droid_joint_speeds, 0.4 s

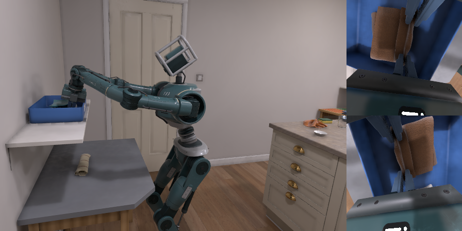R joints 98 11 -72 52 84 -92 -53, 631 -57 1134, 25 22 -94, 97 4 26, 7. L joints 99 7 -74 50 84 -92 -47, 627 34 1131, 24 -18 -95, -97 -4 -24, 7. Torso joints 400. Base. Camera 532 1320 1426, -33 -91 -24, -94 33 4

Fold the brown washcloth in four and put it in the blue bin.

[0.00, 0.00, 0.00, -0.01, 0.01, -0.01, 0.00, 0.70, 0.00, 0.00, 0.01, -0.01, 0.01, -0.01, 0.00, 0.70, 0.000, 0.000, 0.000, 0.000]
